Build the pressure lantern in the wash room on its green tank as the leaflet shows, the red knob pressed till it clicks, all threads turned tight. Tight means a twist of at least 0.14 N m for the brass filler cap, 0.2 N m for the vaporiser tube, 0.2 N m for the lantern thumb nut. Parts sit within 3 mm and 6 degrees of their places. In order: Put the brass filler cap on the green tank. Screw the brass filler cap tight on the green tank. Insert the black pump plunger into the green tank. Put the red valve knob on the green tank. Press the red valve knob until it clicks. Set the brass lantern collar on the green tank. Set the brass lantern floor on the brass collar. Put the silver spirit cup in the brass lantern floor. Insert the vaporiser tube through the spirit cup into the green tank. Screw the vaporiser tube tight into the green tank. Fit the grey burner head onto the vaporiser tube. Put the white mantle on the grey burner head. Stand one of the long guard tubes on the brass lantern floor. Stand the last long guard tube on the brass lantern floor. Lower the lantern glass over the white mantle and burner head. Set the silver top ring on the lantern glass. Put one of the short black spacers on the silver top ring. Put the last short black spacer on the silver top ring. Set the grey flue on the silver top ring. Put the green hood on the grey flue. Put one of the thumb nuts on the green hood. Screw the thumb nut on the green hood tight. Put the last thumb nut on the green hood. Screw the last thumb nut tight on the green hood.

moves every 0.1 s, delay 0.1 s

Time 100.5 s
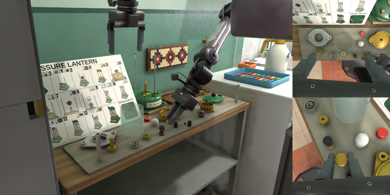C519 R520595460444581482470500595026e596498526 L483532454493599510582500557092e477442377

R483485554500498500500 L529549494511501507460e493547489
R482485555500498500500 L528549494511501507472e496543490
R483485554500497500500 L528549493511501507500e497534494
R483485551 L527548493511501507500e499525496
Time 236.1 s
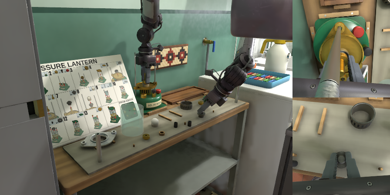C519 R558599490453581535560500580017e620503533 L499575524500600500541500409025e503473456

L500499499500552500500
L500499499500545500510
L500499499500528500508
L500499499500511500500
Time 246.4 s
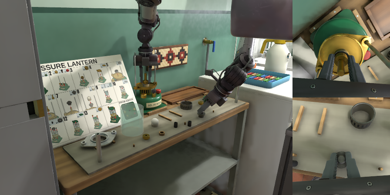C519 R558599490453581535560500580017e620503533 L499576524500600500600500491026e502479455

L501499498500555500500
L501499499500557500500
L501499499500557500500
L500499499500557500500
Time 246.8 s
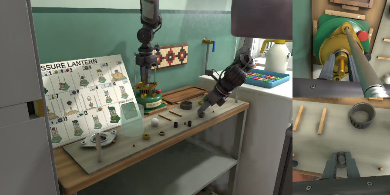C519 R558599490453581535560500580017e620503533 L499576524500600500568500427025e503474456

L500499499500556500500
L500499499500552500500
L500499499500545500510
L500499499500528500508
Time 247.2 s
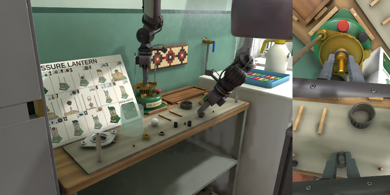C519 R558599490453581535560500580017e620503533 L499576524500600500490500400025e504468457

L500499499500508500500
L500499499500483500500
L500499499500462500500
L500499498500449500500
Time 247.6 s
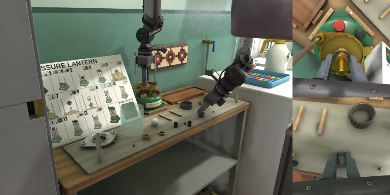C519 R558599490453581535560500580017e620503533 L499575524500600500484500401033e505467458

L500499498500444500500
L500500498500443500500
L501500498500443500500
L500499498500443500500
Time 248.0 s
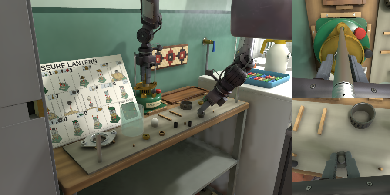C519 R558599490453581535560500580017e620503533 L499576524500600500555500417033e503473456

L500499498500444500500
L501499497500448500500
L501499497500455500481
L500500498500472500500
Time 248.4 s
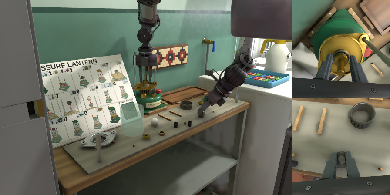C519 R558599490453581535560500580017e620503533 L499575524500600500600500495033e502478455

L500499499500492501500
L501499498500512500500
L501499498500528500500
L501499498500541500500
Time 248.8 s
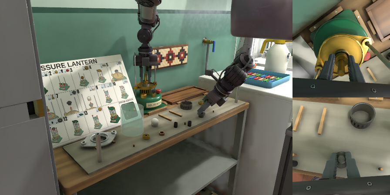C519 R558599490453581535560500580017e620503533 L499576524500600500600500497025e502479455

L501499498500551500500
L501499498500555500500
L501499498500555500500
L500499498500556500500
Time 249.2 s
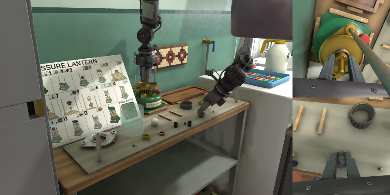C519 R558599490453581535560500580017e620503533 L499576524500600500570500429026e503475456

L500499498500554500500
L500499499500547500500
L500499499500536500500
L499499499501521500500
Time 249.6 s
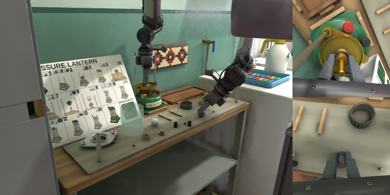C519 R558599490453581535560500580017e620503533 L499576524500600499504499400025e504470457

L500499499501509500500
hold
L500499499500502500500
hold
hold
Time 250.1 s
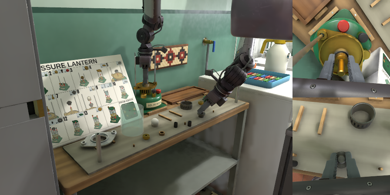C519 R558599490453581535560500580017e620503533 L499576524500600500492500400025e504468457

L500499499500509500500
L500499499500515500500
L501499499500511500500
hold
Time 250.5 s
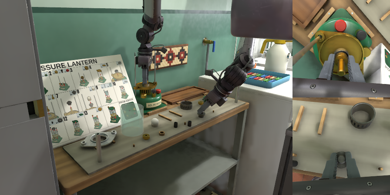C519 R558599490453581535560500580017e620503533 L499576524500600500480500402026e505467458

hold
L500499499501501500510
hold
L500498499
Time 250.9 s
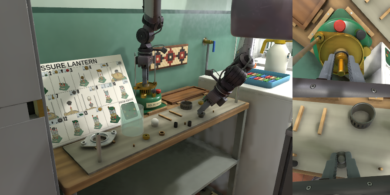C519 R558599490453581535560500580017e620503533 L499576524500600500478500402025e505467458

L501498499500501500500
hold
hold
hold
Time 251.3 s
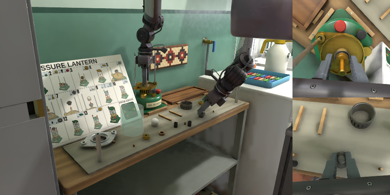C519 R558599490453581535560500580017e620503533 L499575524500600500477500403036e505467458

hold
L500498498
L500492498
L500483498
L500474498
L500466498500499500509
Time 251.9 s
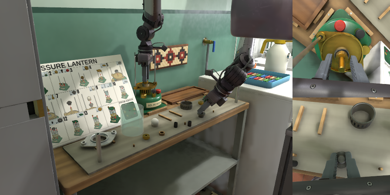C519 R558599490453581535560500580017e620503533 L499572524500600500477500403036e504464457

L501461498500492498500e493484493
Re505502499 L502462495500483495500e490487491
L504473484501475493500
R500498499 L507484472503470493500
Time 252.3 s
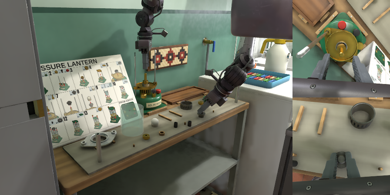C519 R558599490453581535560500580017e621503533 L499556524503600500490501400045e500455453

R500492499 L509496462505468493500
R498485498 L510502456506468493500
R492478502 L512505454506469493500
R484472508500501500500 L512505455506469493500
